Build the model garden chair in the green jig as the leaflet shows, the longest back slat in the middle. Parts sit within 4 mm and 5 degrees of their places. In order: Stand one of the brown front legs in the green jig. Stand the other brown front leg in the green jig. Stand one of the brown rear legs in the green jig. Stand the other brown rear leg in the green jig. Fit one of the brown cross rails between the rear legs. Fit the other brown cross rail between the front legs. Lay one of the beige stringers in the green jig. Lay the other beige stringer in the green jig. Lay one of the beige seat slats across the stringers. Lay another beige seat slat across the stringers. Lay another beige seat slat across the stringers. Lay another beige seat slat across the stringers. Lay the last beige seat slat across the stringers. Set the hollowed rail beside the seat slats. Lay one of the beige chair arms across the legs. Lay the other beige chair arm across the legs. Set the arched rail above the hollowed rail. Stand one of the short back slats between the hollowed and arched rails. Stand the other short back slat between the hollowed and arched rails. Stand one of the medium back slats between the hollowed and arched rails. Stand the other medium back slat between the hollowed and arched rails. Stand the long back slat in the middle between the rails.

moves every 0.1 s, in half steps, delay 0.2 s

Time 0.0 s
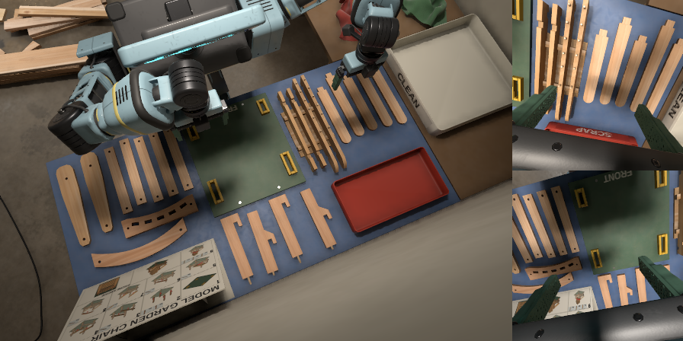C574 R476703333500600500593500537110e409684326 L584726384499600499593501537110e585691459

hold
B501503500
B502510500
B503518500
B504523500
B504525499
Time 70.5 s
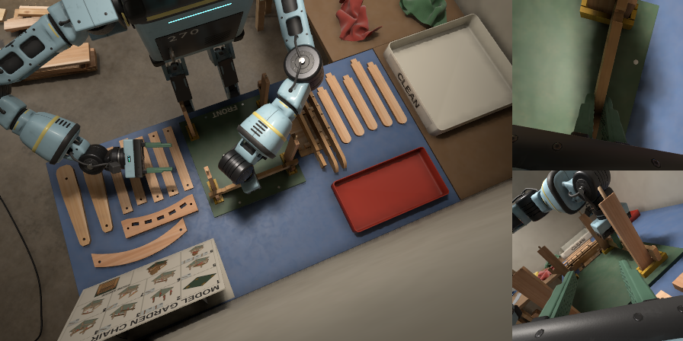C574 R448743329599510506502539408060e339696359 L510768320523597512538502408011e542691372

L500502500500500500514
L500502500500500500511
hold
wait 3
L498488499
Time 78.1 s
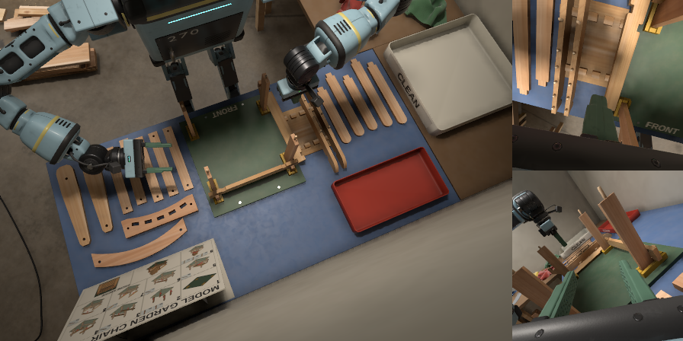C574 R449743329599510506502539408060e339696359 L541745377508599509408510463000e599674419

L467578497507496492533
L483558499504498495500
L494530500
L498510499
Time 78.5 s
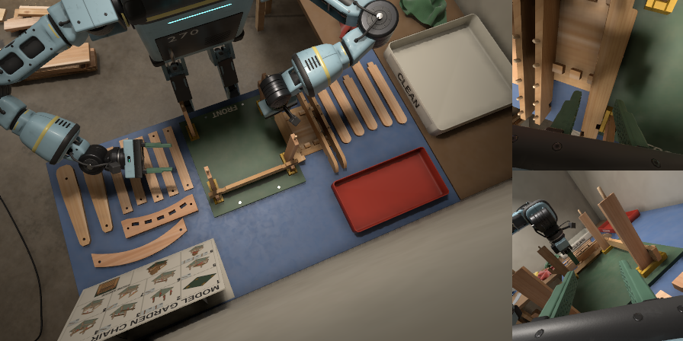C574 R448743328599510506502539408060e339696359 L532763376515597517410520461045e589684401

L500500500
hold
L500502500
L504514502
L507528503
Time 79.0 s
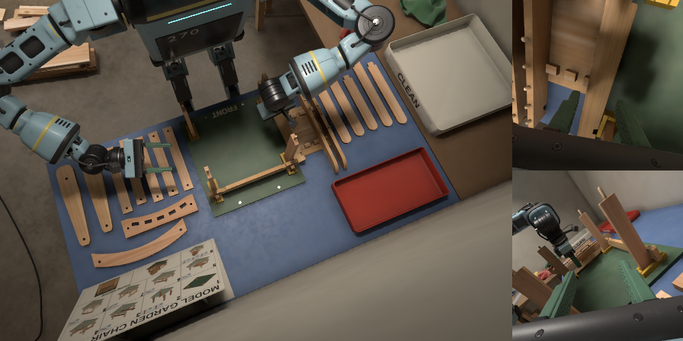C574 R448743329599510506502539408060e339696359 L532767376516597518410521461049e587686399

L507534503
L506530502e498510499
L504516500
L503504499500502500460
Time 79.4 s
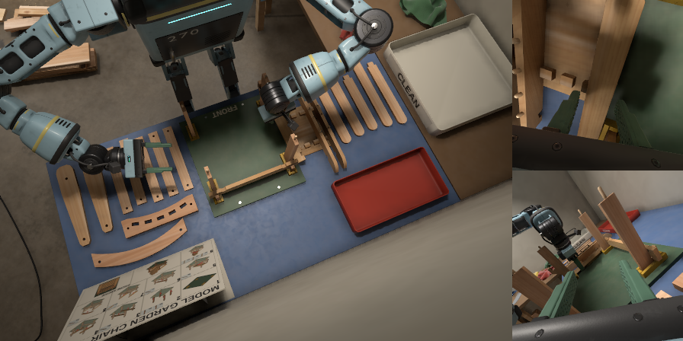C574 R449743329599510506502539408060e339696359 L533773376516597518410521461049e588689400

L500500500500502500460
L499500502500500500460
L500500500500500500490
L500496500500500500490
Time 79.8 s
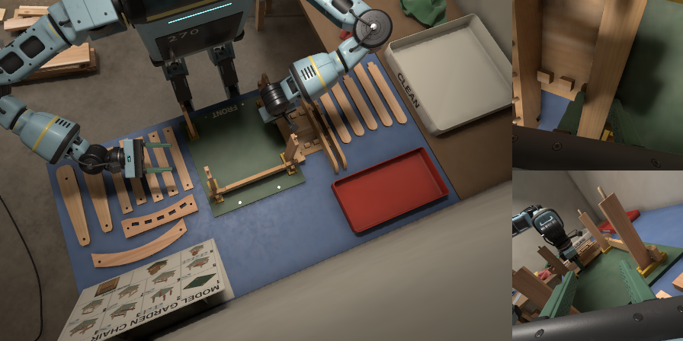C574 R448743329599510506502539408060e339696359 L533774376516597518410522462035e587690399

L506480502500500500490
L515460506
L520444510
R504498502498500499476 L518432514
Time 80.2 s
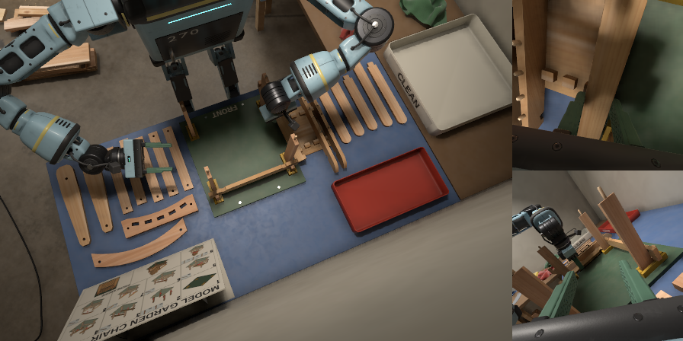C574 R448743329599510506502539408060e339696359 L534771377516597518410521462035e588689400

R521488507493494501500 L517414518500498504500
R542476513486486503500e519496475 L512400524499496513500e536446560
R553468518472472506500 L504394528498494532500e545454590
R556468521456462506500 L493392527497490550500e550474616
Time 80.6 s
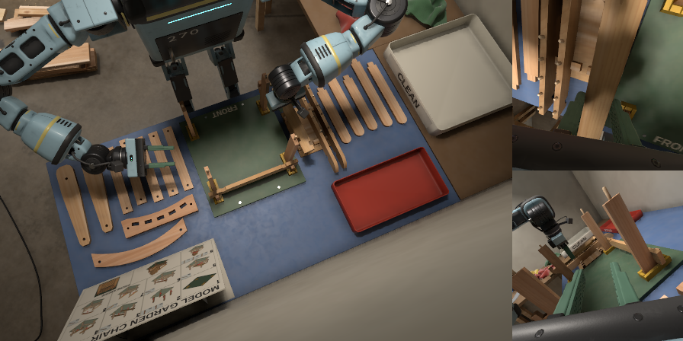C574 R452741329599510509505535406036e340696358 L538754380513598517410519461035e594680407

R556472523451456504500 L482390527497488559500e542488619
R554470522450454501500 L469386522496490563500
R553470519450456501500 L447396513494490562500
R553472519449456498500 L425410499494488562500
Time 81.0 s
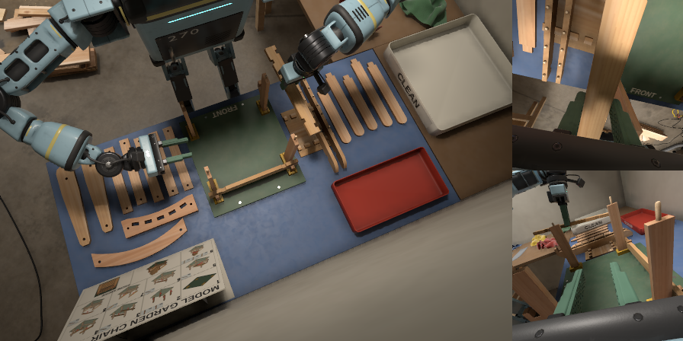C574 R464734334592520533532505405036e348694348 L536730386475596514412484455035e603673430

R554472520449456498500 L404438480496488563500
R555472518449456498500 L392466462496490563500
R555472518450456497500e577460456 L395486444495490560500e494536452
R555472518450456497500e581454460 L409496432496490552500
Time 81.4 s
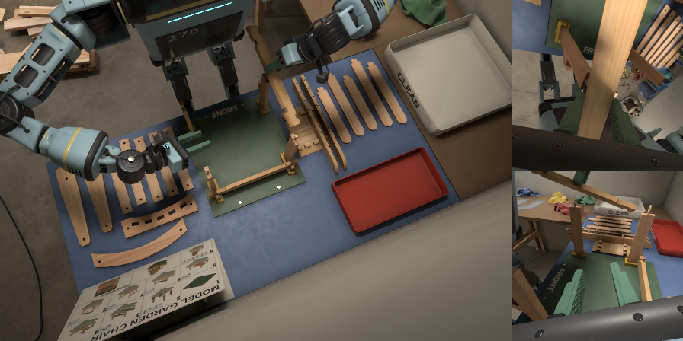C574 R476728338578537551561471427036e361690336 L518713385434575507433445450035e606675440

R556472516451456497500e584452465 L435502437498492536500
R555472514451456499500 L460506451499494519500
R556472512452454500500 L479506472
R558468511456456501500 L493502491
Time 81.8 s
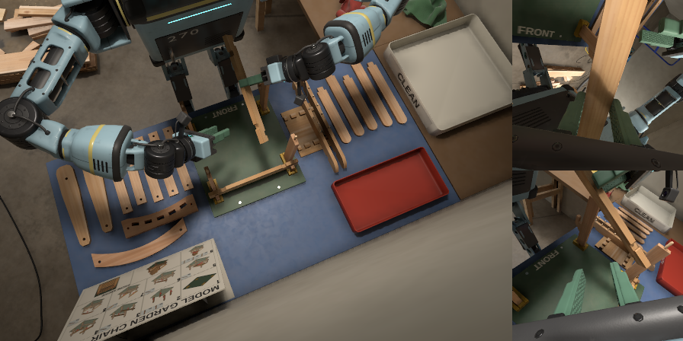C574 R489722342560557557579449467036e379681327 L501712372413550502457427448035e603683428

R556472510469470502500
R546476508482484501500
R526486504494492500500
R509494499498498499500
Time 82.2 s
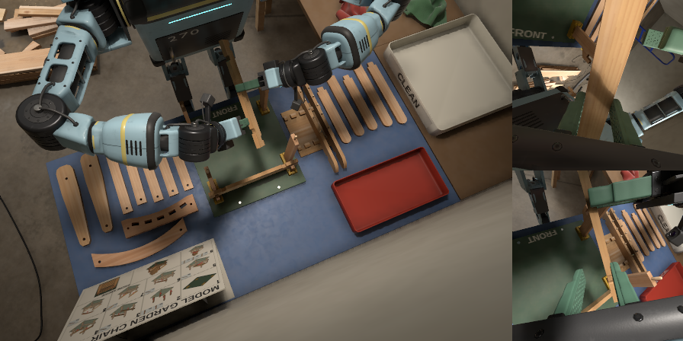C574 R501716344543573553584446505036e399671324 L500712370413549500458426448035e602685424

hold
hold
R504514510
R511526520e509504499
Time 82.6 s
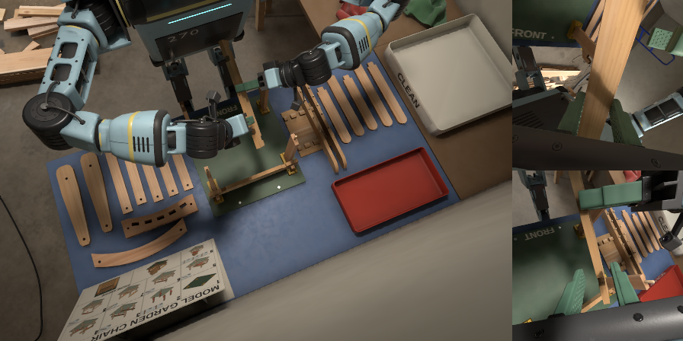C574 R503714344542574552584446508036e404669324 L499712370413549500458426448035e602685424

R514530523e515502500
R515526521
R513526521
R512524518
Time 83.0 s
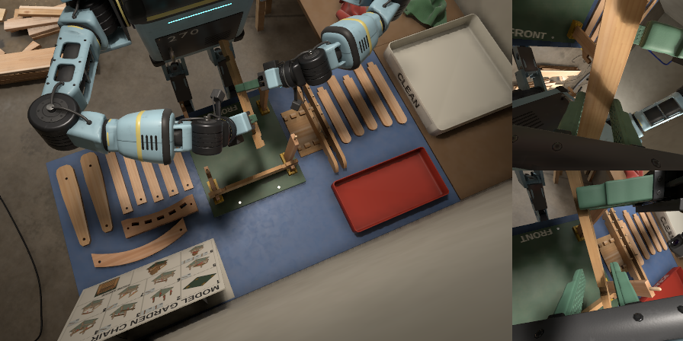C574 R506719348542574552584446508036e406670324 L500712370413549500458426448035e602685424

R509514510
hold
hold
R498500499501500498464
